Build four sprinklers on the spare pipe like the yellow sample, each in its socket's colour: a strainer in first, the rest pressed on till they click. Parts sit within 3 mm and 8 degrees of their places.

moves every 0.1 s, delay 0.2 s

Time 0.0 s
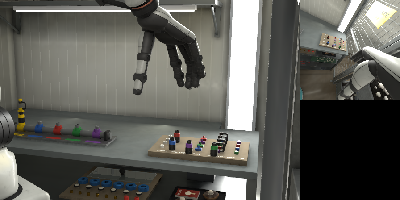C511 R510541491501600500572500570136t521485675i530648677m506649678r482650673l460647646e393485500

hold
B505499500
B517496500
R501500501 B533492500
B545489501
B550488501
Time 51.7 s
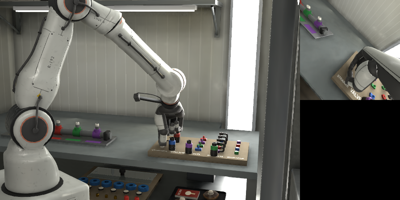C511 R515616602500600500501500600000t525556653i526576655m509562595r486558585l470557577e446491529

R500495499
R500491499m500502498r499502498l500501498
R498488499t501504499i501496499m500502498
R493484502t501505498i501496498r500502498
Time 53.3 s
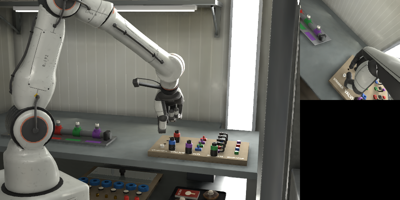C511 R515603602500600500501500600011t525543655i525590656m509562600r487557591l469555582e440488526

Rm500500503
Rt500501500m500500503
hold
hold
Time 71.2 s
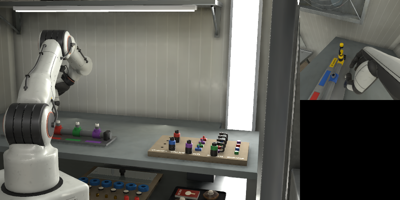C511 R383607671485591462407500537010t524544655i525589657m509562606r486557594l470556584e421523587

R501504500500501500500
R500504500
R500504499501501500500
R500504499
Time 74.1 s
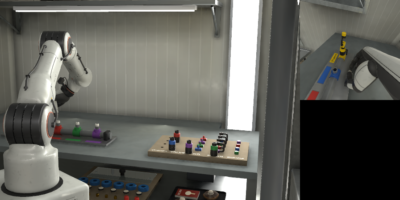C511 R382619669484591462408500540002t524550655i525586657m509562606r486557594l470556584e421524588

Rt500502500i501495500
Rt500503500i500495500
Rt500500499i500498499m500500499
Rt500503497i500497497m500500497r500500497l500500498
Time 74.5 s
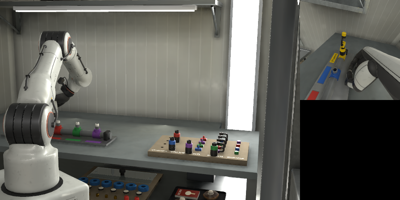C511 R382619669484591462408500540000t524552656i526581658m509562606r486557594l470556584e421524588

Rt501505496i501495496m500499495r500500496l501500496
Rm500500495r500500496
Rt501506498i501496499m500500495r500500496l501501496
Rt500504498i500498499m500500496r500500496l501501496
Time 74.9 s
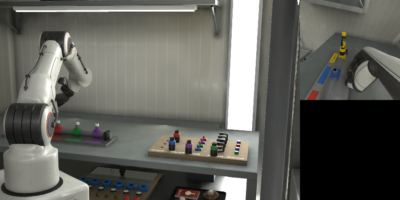C511 R382619669484591462408500540000t524551655i526580656m509562601r486557590l470556581e421524588

Rt500503499m500500496r500501496l500501497
Rm500501496r500501497l500501497
R500498499m500501498r499502498
R500496499
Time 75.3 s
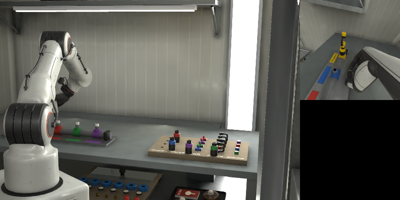C511 R382619669484591462408500540000t524551655i526581656m509562595r486558585l470557577e421524588

R500492499
R499489499
R501486499
R506483499
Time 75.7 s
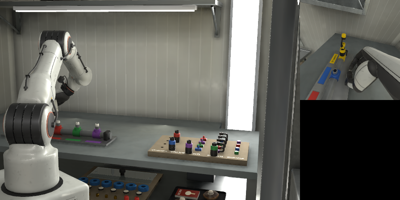C511 R382616669484591462408500540000t524551655i526581656m509563594r486559584l470558576e421523587

R514482500500499500500
R526488502500497500500
R537494503500495500500l500500501
R542500503500494500500t501504498i501497499
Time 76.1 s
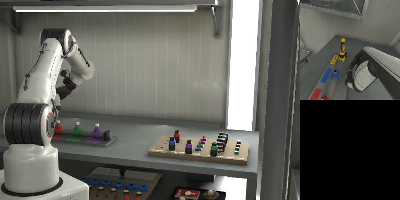C511 R389610669485592463407500538000t524551655i526581656m509563594r486559584l470558576e424522587

R542503504499494500500i501496499m500500498r500501498l500501499
R541507504499495500500t501505498m500500497r500501497l501501497
R539508503499496500500i501495498m500501496r500501497
R531507501499497500500t501506497i501494497r500501497l500501498
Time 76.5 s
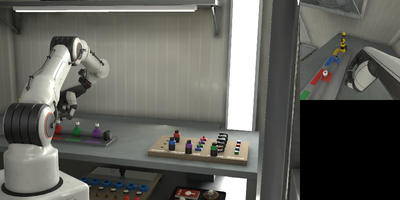C511 R407611672487592462405500530000t524552655i526581657m509563592r486560582l469559575e431531591

R521507501500498499500
R510504500t501507497m500500499r500501499
Rt501506498
Rt501504498i500496498
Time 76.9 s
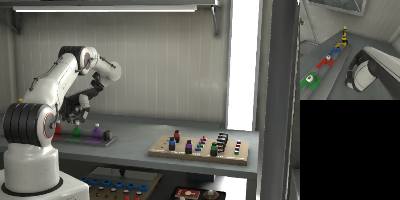C511 R417615673489591461404500527000t524552655i526581657m509564590r486560580l469560573e436537594

Rt501503499i500497499m500499502r500500501l501499501
Rm500499504r500499503l501499502
R500501498m500499504l501499503
R500503498m500500503r500499502l501499502
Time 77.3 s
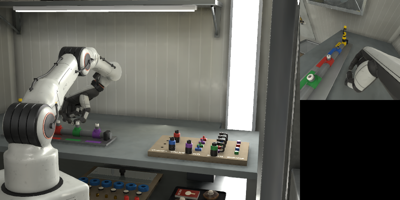C511 R417614672489591461404500527000t525551655i526581657m509563591r486560581l469559574e436537594

R500503499
R500503499
R500503499
R500503499
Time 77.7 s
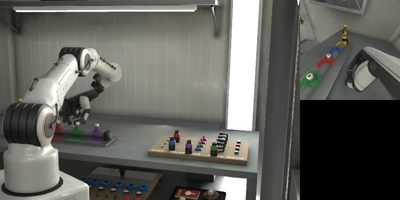C511 R417616672489591461404500527000t525551655i526581657m509563594r486559583l469558576e436538594

R500503499
R500503498
R500503498
R500503499
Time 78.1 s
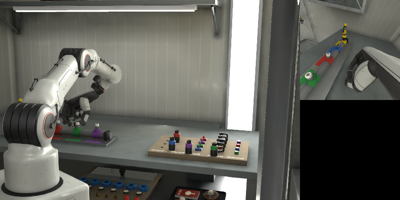C511 R417618672489591461404500527000t525551655i526581657m509563594r486559583l469558576e436538594

R500503499
R500503498
R500503498
R500503499
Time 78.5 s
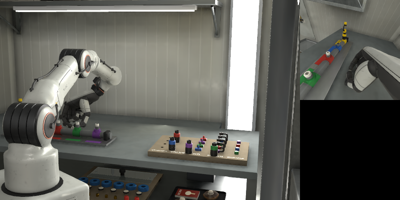C511 R417620672489591461404500527000t525551655i526581657m509563594r486559583l469558576e436539595

hold
hold
hold
Rt500502499i500498499
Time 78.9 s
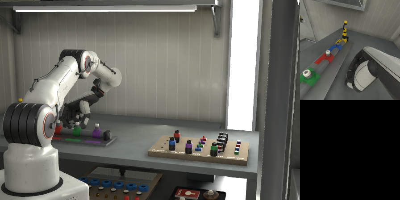C511 R417621672489591461404500527000t525551655i526581657m509563594r486559583l469558576e436540595

Rt499500500i500499500
Rt500499500i500501500
Rt500498500i500502500
Rt500496500i499504500m500500501r500500501l500500501
Rt500494500i499507500m500498505r500498504l501498503
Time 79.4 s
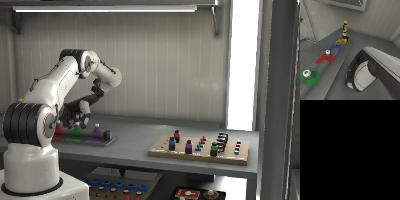C511 R417621673489591461404500527000t524551655i526581657m509563594r486559583l469558576e436539595

Ri499505499m500499507r500498507l500498506
Ri500503499m499500507r500499506l500499506
Rt500500499m500500503r499501504l500500505
Rm500500503r500500503
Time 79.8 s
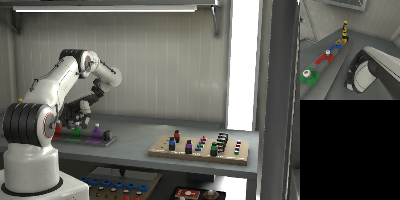C511 R417621673489591461404500527008t524545655i525588657m509561600r486557589l469556581e436539595

Rt500501500m500500503
hold
Rr500500501
hold
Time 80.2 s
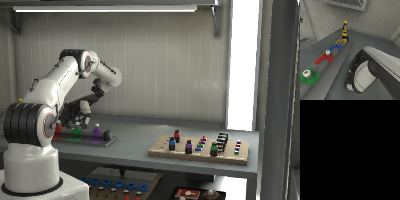C511 R417621673489591461404500527008t524546655i525589657m509561605r486557593l469556584e436539595

R500497499
R500495500
R500493501
R501492501
R501490502
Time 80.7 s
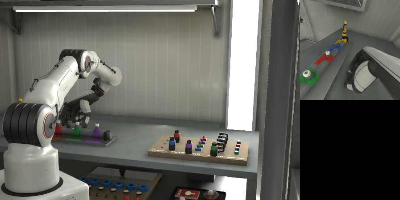C511 R417619673489591461404500527008t524546655i525589657m509561605r486557594l469556584e436540595

R502488503
R501486504
R502485505
R502485505
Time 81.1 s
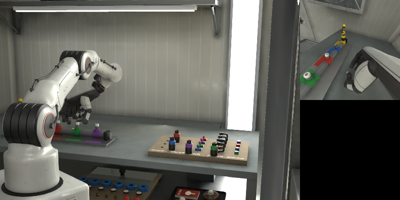C511 R418615675489592461404500527008t524546655i525589657m509561605r486557594l469556584e436541596

R501485505
R501488503
R500493500
R500496499
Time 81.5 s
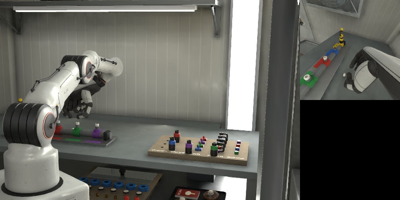C511 R419609678489592461404500527008t524546655i525589657m509561605r486557594l469556584e436546597

hold
hold
hold
hold
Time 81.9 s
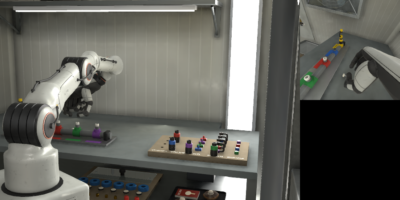C511 R419608678489591461404500527008t524546655i525589657m509561605r486557594l469556584e436546597

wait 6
R500498496503500499500t500499500
R498497492506500499500
R497495490510500498500
R498495490514500496500
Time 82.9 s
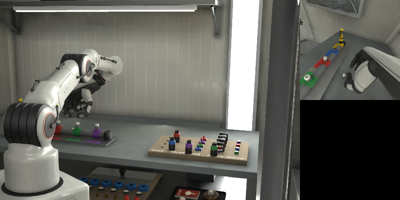C511 R418608677490593465404500527008t524545655i525589657m509561605r486557594l469556584e436539594

R498495489517500495500
R497496488520500495500
R496497488522500494500
R496498487523500493500
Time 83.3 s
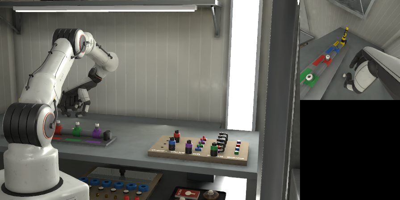C511 R417607674496599488404500527009t524545655i525589657m509561605r486557594l469556584e432516580

R497499486524500493500
R497500486524499493500
R497501487523499494500
R497503488520500495500
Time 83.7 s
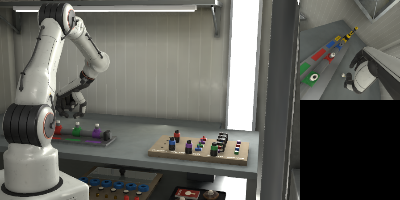C511 R416607671507597523404500527009t524545655i525589657m509561605r486557594l469556584e427498560

R498504489515500495500
R498504491511500497500
R499503493506500498500
R500503494502500499500
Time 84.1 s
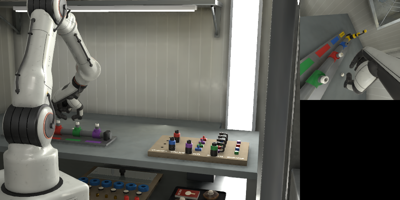C511 R416608668513588546404500527009t524545655i525589657m509561605r486557594l469556584e425492549

R499502495
hold
hold
hold
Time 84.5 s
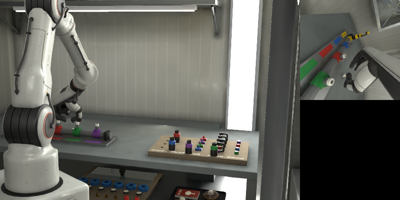C511 R415609666514587548404500527009t524545655i525589657m509561605r486557594l469556584e424492548

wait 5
R500501500
R501503501501499500500
R501504501
R502503501
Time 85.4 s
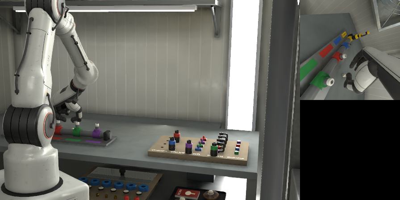C511 R415610667514587548404500527009t524545655i525589657m509561605r486557594l469556584e425492549

R502503502500499500500
R501504502
R501505501
R501504501
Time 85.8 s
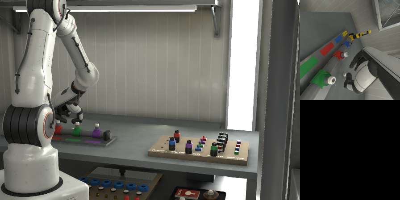C511 R416612668513586549403500526009t524545655i525589657m509561605r486557594l469556584e425493551

R501503502500499500500
R501503502
R501504501
R501504501
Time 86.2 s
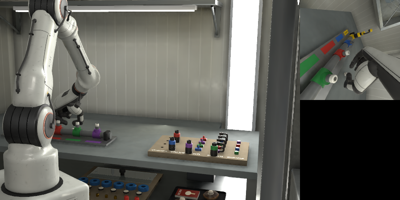C511 R416614669513587548403500525009t524545655i525589657m509561605r486557594l469556584e426494553

R501503502
R501503502
R501504501
R501504501
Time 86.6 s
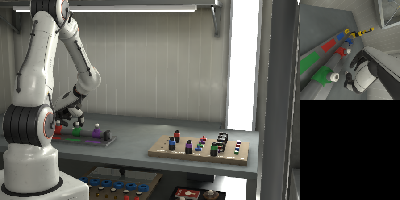C511 R417616670512587548403500525009t524545655i525589657m509561605r486557594l469556584e426495555

R501504502
R501504502
R500504501
R500503501
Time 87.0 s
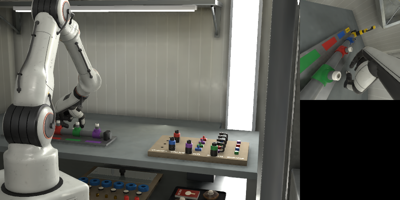C511 R417618672512587548403500525009t524545655i525589657m509561605r486557594l469556584e427496557

R501502501
R501501501
R501502500
R500502500
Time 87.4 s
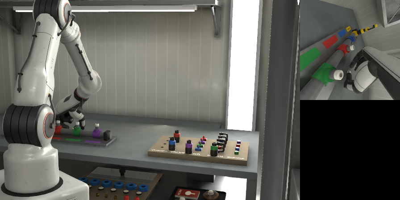C511 R417620673512587548403500525009t524545655i525589657m509561605r486557594l469556584e427497559

R500501500
hold
hold
Rt500501500i500499500
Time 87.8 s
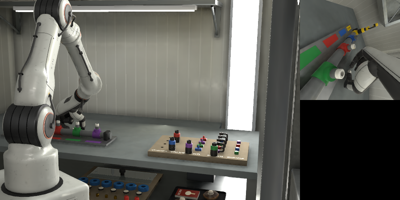C511 R417621673512587548403500525009t524545655i525589657m509561605r486557594l469556584e427498559

Rt500505500i500495500
hold
Rt500504500i501495500
Rt500503500i501495500
Ri501495500
Rt500503500i500495500
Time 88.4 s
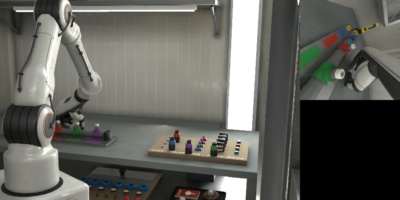C511 R417621673512587548403500525001t524550655i526583657m509561605r486557594l469556584e427498559

Rt500499500i500498500
Rt500501498i500498498r500500499l501500500
Rt501504497i501496497m500500496r500500496l501500497
Rt501506497i501495497l501501496
